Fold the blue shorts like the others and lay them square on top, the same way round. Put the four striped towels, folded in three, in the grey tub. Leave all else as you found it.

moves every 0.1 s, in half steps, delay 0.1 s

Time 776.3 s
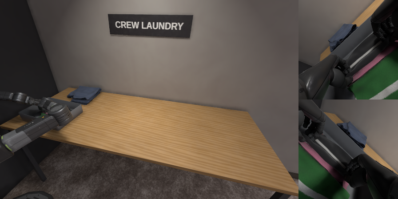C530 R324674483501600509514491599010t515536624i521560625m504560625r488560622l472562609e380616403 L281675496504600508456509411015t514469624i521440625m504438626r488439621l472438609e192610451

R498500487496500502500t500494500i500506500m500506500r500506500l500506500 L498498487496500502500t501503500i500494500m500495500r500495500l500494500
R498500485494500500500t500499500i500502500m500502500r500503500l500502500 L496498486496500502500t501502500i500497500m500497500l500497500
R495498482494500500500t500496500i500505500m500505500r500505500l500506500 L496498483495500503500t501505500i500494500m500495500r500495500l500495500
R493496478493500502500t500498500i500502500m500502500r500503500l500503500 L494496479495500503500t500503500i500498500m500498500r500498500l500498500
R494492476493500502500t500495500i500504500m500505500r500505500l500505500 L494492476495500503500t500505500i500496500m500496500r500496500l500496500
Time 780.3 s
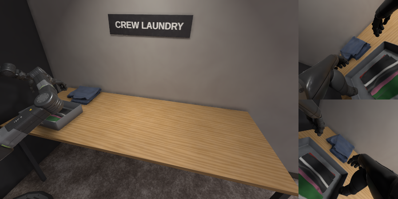C530 R328623485501600507514493599080t515499624i522594625m504595625r487595622l473592608e375594398 L282623499503600506456507410080t515501624i521406625m504406625r487405622l473408608e197590444

hold
hold
hold
hold
hold
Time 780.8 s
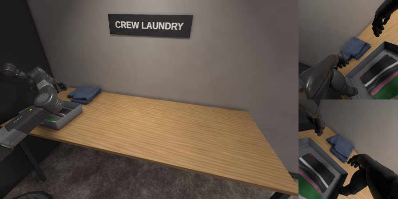C530 R328623485501600507514493599080t515499624i522594625m504595625r487595622l473593608e375594398 L282623499503600506456507410080t515501624i521406625m504406625r487405622l473408608e197590444

hold
hold
hold
hold
hold
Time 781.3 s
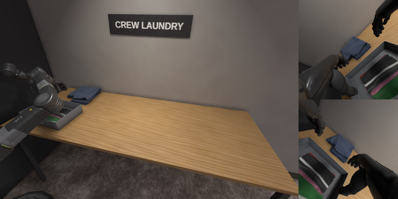C530 R328623485501600507514493599080t515499624i522594625m504595625r487595622l473593608e375594398 L282623499503600506456507410080t515501624i521406625m504406625r487405622l473408608e197590444

done
